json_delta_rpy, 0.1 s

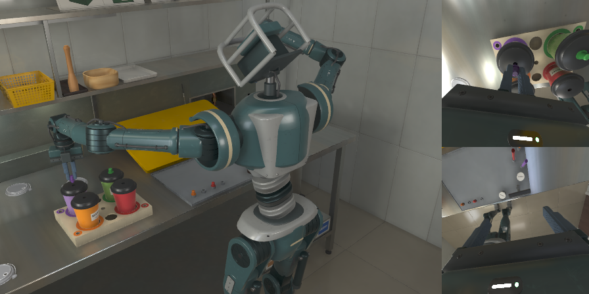R 401 -338 434, 0 0 -100, 0 -100 0, 110. L 541 502 189, 0 0 -100, -37 -93 0, 13. Base. Camera -814 840 902, 72 -55 -43, -61 -79 -2

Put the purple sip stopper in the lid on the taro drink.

{"left": {"position": {"x": -0.1, "y": 0.1, "z": -4.2}, "grip": 0.08}}
